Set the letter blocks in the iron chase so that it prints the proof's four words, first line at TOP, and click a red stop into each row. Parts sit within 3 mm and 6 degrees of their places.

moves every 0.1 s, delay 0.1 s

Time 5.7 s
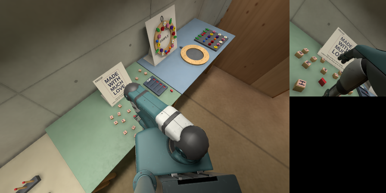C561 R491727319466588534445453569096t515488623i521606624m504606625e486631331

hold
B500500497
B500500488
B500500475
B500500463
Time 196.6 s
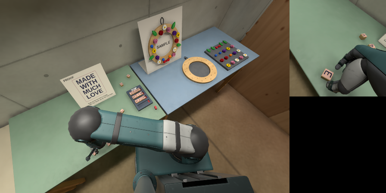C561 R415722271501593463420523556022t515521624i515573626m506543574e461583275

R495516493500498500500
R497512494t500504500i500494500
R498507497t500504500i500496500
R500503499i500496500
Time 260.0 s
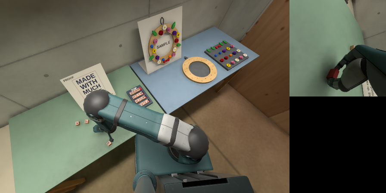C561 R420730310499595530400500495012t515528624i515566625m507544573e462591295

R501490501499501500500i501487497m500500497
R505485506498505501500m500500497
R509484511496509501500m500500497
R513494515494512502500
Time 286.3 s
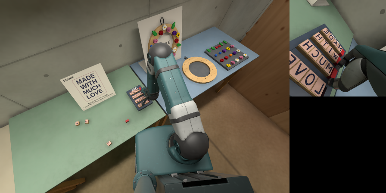C561 R503725379515598510448499585015t515527624i516569626m506544563e515585345

Rt500498500m500500502
Ri499500500m500500506
R500497500m500498507
R500492500t500499500m500499507
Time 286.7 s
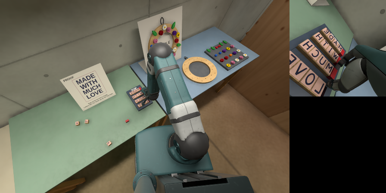C561 R503725379515598510448499585018t515524624i516571626m506544565e515585345

R497489503504500502500m500500505
R493489508511499504500m500500502
R492494510514498504500m500500502
R493500508512499504500m500501502
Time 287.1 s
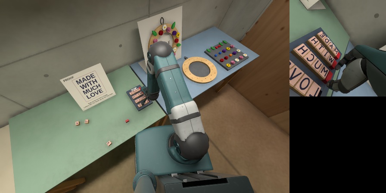C561 R501721381512598517448491585018t515523624i515571626m506543572e515583345

R495504505508499503500m500501502
R498507502
R500507500
R500509500
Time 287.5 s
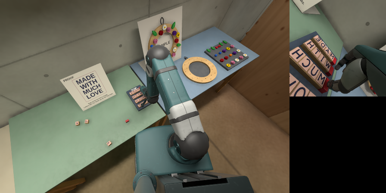C561 R499721384508595529447479582018t514524624i515571626m506544574e514588346

R500509501t502498501
Rt502497501
R499504502
R499498501t503496502
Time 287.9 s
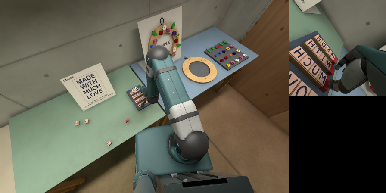C561 R499722384508595529447479582017t514525623i515571626m506544574e514588347

R501496498497500499500t502496502
R504498494492500497500
R506500491489500495500t499500500
R506502490487500495500t499502499
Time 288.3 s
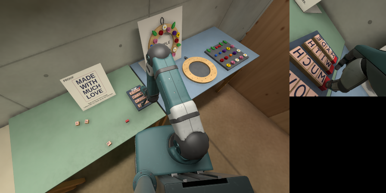C561 R500721382510597523447486583021t516521626i515571626m506544574e514585345

R504502493490500496500
hold
R501499499
hold
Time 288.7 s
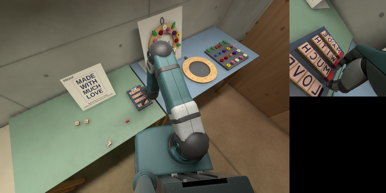C561 R502722379515598511446499584019t515523625i515571626m506544574e515581344

R500500500
R500504500
R500509500
R500510501
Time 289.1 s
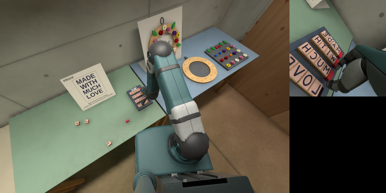C561 R502722379516598511446499584019t515523625i515571626m506544574e515582344

R500508501t500502500i500498500
R500504500t500505500i500494500
R499502500t500505500
Rt500505500i500497500
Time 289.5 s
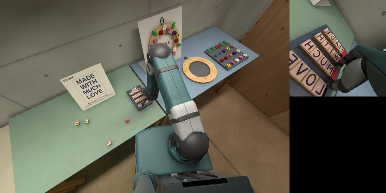C561 R502725379516598511446500584017t516524625i515569626m506544574e515585345

R500500500t500501500i500498500
Rt500504499i500494499m500500499
Rt500507498i501491498m500500497
hold
Rt500508498i501491498m500500497
Rm500500497
R500499500m500500497
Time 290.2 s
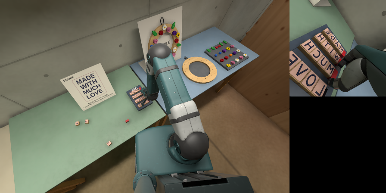C561 R502725379515598511446499584012t515527624i515566626m507544571e515585345

R500498500m500500497
R500498500
R500498500m500500497
hold
hold
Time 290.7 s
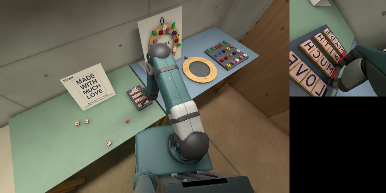C561 R502725379515598511446499584012t515527624i515566626m507544567e515585345

R501499500t500505499i501494499
R501500499t500502500i500498500
Rt500499500i500501500m500500501
Rt500496500i500503500
Rt500494500i500506500
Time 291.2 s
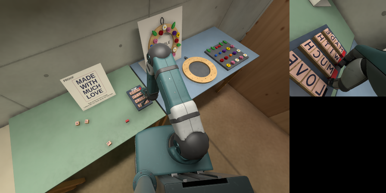C561 R502725379515598511446499584014t515527625i515567626m507544566e515585345

Rt500496500i500505499m500500502
Rt500499500i500502499m500499505
Rm499500506
R500496500m499500505
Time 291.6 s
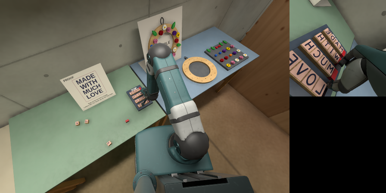C561 R502725379516598511446499584020t515522625i515571625m507544569e515585345

R500490500i500499500
R496486496499500501500t500503500m500500502
R488484490497500502500t500507499i500494499m500500499
R477487480495500504500t500502500i500499500m500500501
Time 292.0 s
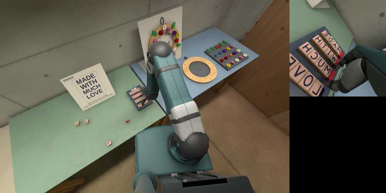C561 R502722378515598510446500584019t515523625i515571625m506543573e515581344

R467493469493500505500t500505499i500495499m500500499
R462498461491501506500t500501500i500500501m500500501
R461500457490501506500t500505499i500496499m500500499
R464500454490501505500t499500500i500500501m500500501
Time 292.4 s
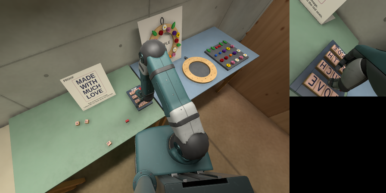C561 R489718366508600500446504584012t515528624i515568625m506543573e506576338

R467500452489502505500t500497500
R470501450489502504500t500496501
R473501450490502503500m500501501
R478502454491502502500
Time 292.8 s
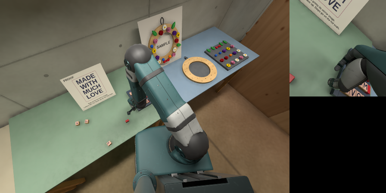C561 R475718345501599485448513584013t515527624i515568626m506543574e494575329

R484505462492502501500
R490509474495501501500
R494512486
R497510494499500500500
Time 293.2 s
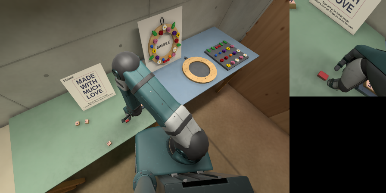C561 R469720330499597475450521584015t515526625i515568626m506544574e485576322

hold
R500501499
hold
hold
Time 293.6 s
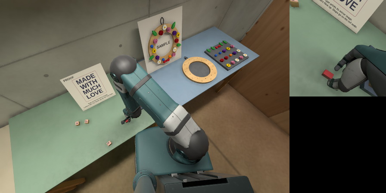C561 R467723327499596473450522583015t515526625i515568626m506544574e483578322

R497507499
R495514497500499500500t500506500i500493500
R495515497
R497511498500499500500t500506500i500492500
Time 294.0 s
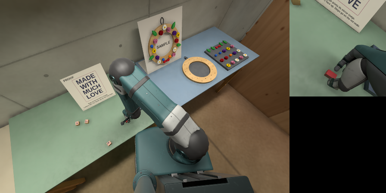C561 R466727326499596473449523583011t515529625i515565626m506544574e481582322

R499506499t500505500i501492500
R500503499t500505500i501493500
Rt500503499i501495498
Rt501508497i501492496m500500498
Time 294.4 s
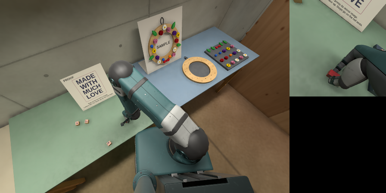C561 R465729326499596473448522582004t515532625i516558627m506544574e480585322

R500500500t502513495i502488495m500500497
Rt501514495i502487495m500500497
R500499500m500500497
R500494500m500500497
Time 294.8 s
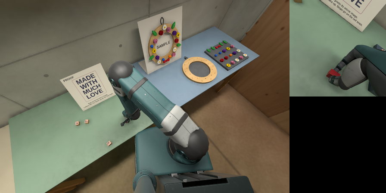C561 R465729326499596473448523583002t515534624i516558626m506544571e480585322

R502488501500501500500m500500497
R507484504498506501500m500500497
R514484508496514502500
R527489514493526504500m500500497
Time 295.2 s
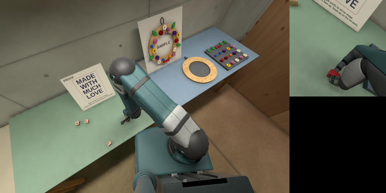C561 R467724327496596471454524585002t515534624i516558626m506544568e482581322

R538496519491537506500
R545500519490543507500
R549502517489545507500t502512496m500500497
R550502513490545507500
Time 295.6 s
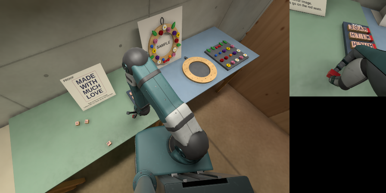C561 R480722333474591467495533594002t515534624i516558626m506544566e493578330

R548502510492543507500
R540505507494536506500
R530510504495526504500
R518513502497515502500
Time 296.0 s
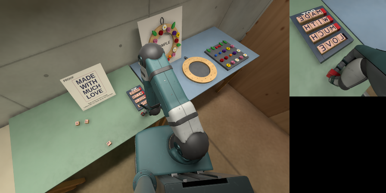C561 R499724338446582483549547573002t516534624i516558626m506544563e506581340

R508512501
R504509501500501500500
R502506501
R501503501
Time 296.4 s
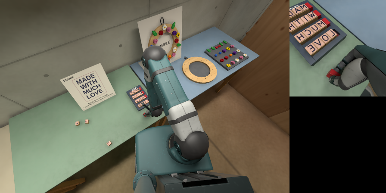C561 R502728338443581487555549568002t516534624i516558626m506544563e510587344

hold
hold
R500499499t501509498i502490497
R499499498t500503499i500497499
R498498498500499500500t500499500i500501500
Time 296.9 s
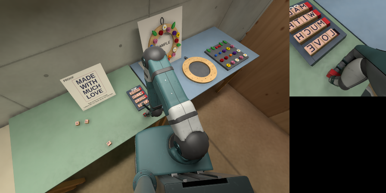C561 R502728338443581486555549568002t515534624i516558626m506544563e510588344

Rt500497500i499503500
R499499499t500495500i499505500
Rt500492500i499509499m500501503
Rt500495500i500507499m500499504
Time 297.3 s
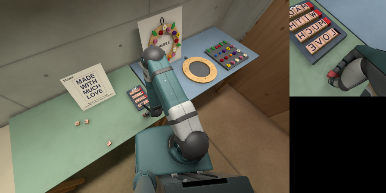C561 R501728338443581486554549568008t515530624i515562626m506544563e509587344

Rt500498500i500504500m500499508
R500499500t500496500i500506500
R500494500t500494500i500507500m500501504
R500488500501497499500m500500502
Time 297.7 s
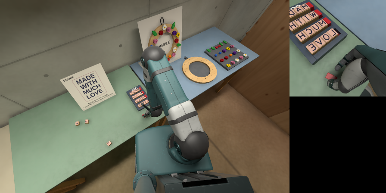C561 R501728338443581486554549568017t515524624i515570625m506543571e509587343

R499486501504489498500m500500502
R498488500507480495500m500500503
R496493500511470492500
R494497500514462489500
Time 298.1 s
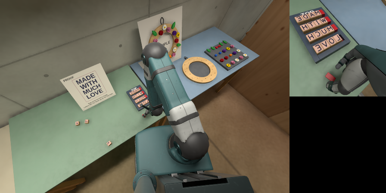C561 R501722338452585481540541582024t515520624i515574625m506544574e509582342

R493499499516458487500
R493499498517457486500
R493499497518457485500
R493500497518457484500
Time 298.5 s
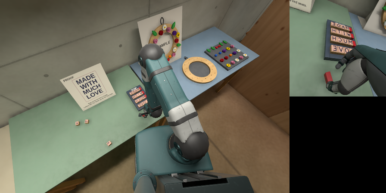C561 R500722337479596481494518598024t515520624i515574625m506544574e506582341

R493502496518459484500
R494504496518463485500
R495505496514472488500
R497504498509482492500
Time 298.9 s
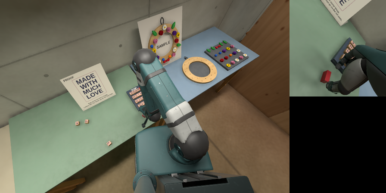C561 R499723337511599508436501576024t515520624i515575625m506544574e500586339

R499502499504492497500
hold
R499500500500500500500
hold
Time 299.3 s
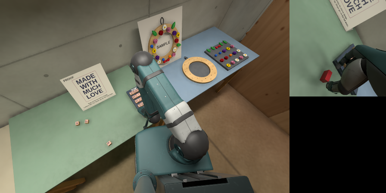C561 R498724337514598515428500569024t515520624i515575625m506544574e498589339

R500501499501499500500
R500505497503495498500
R500509496504492496500t500504500i500496500
R500509497
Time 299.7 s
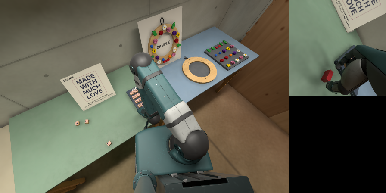C561 R498726336515597518424500565024t515520624i515574625m506544574e497591339

R500507498501498499500t500504500
R500504499t500503500i500496500
R500502500t500503500
Rt500503500i500496500
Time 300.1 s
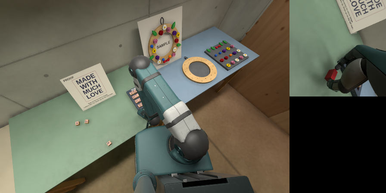C561 R498728336516597521422500562017t515525624i515570625m507544574e496595339

Rt500503500i500496500
Rt500503500
Rt500501500i500499500
R500499500t500506499i500494499m500500498
R500493501t501510497i502490497m500500497
R501485504500501500500t501512497i502488497m500500497
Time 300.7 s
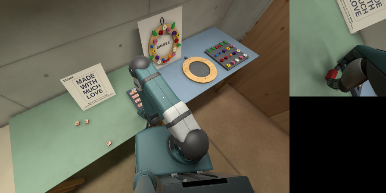C561 R498728336516597520422500562014t515527624i515567625m507544574e496595339

R503476514501504501500t501513497i502487497m500500497
R505471526502508502500i501488497m500500497
R510477540503511503500m500500497
R515488549503514504500m500500497
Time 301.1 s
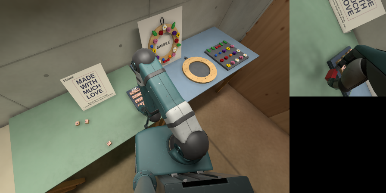C561 R499719342516597521426498567012t515528624i516566625m507544570e501584339

R519496552503515504500
R521501549504513504500m500500497
R518503537504510502500
R513505523502506501500m500500497
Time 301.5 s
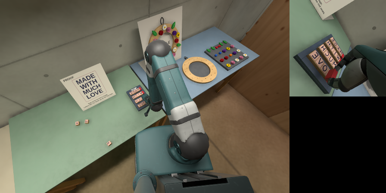C561 R506716363514596522441490580012t515528624i515566625m507544567e514580343

R507504511501503501500
hold
Rm500501498
hold
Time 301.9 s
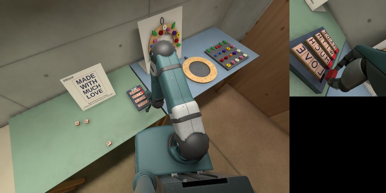C561 R509717370514596523446488584012t515528624i515566625m507544564e518582345

R501501500
R501505500501500499500
R501510500
R500510499501500500500
R499507498
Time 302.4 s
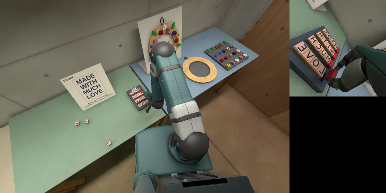C561 R510719370515596524446487583012t515528624i515566625m507545562e518584346

R498504498
R497502498500500500500
R498502499
R499503499500500500500
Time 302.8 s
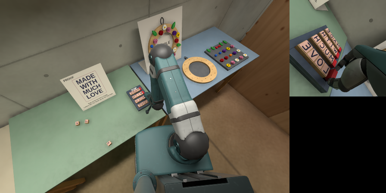C561 R509722369514596524446487583012t515528624i515566625m507545562e517587347

R500503499
R501502499499500500500
R501503500496500499500
R500503502493500498500
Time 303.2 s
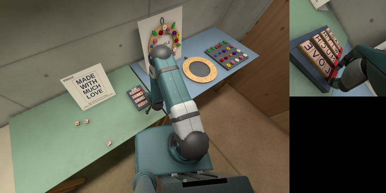C561 R509723369514596524446487583012t515528624i515566625m507545562e517588347

R499504502492500497500
R499505502493500498500
R500503502496500499500
R500501501498500499500
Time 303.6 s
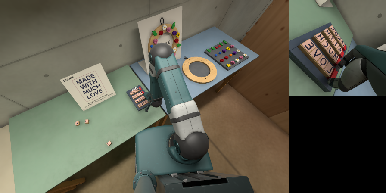C561 R509725369517598514446497584012t515528624i515566625m507545562e517585346

hold
hold
R501500500t500509498i501490498
R501499499t500503499i500497499
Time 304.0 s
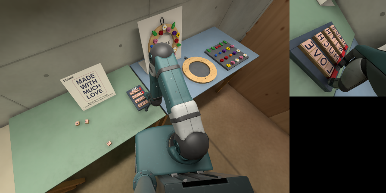C561 R509725369518598512445499584012t515528624i515566625m507545562e517585346

Rt500499500i500501500
Rt500497500i500503500
Rt500496500i500503500
hold
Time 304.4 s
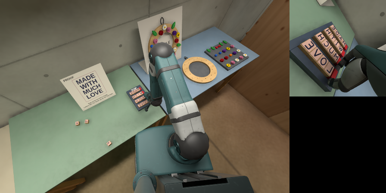C561 R509725369518598512445499584015t515527624i515569626m507545562e517585346

R500499500m500500501
R500495500t500499500m500499505
R499490501501500501500t500499500m500498507
R496489505507500503500m500498508
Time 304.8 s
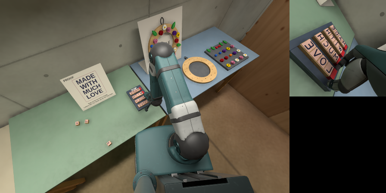C561 R509724369518598512445499584019t515524624i515571625m507545564e517584345

R493491509512500505500m499500506
R493496509512501506500m500500502
R495502507510501505500m500500502
R497506504m500500502
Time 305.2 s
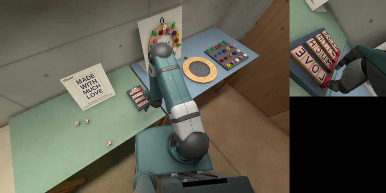C561 R507720372513596524446487583019t515523624i515571626m506543572e516585346

R499507502
R500508501501500500500
R500509501
Rt502498501
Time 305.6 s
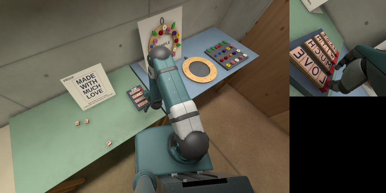C561 R505722374510595530447479582018t514524623i515571626m506543573e515589347

R499507502
R499501502t503497502
R500496501500500500500t503496502
R502497497495500498500
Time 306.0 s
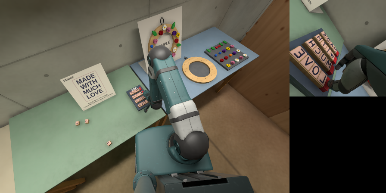C561 R506721374510595530447480582018t515524624i515571626m506543574e515589347

R504499492490500496500t500499500
R506501490488500495500t499501500
R506503491488500495500t499502499
R504501495492500497500
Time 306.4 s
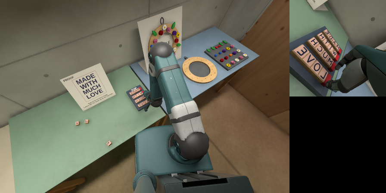C561 R508721371515597518446492584020t516521625i515571626m506543574e516583345

hold
hold
hold
R500506500
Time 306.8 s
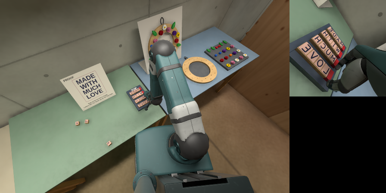C561 R509721369517598511446500584019t516523624i515571626m506543574e517581345

R500511500
R500510500
R500506500t499504500i500494500
R500503500
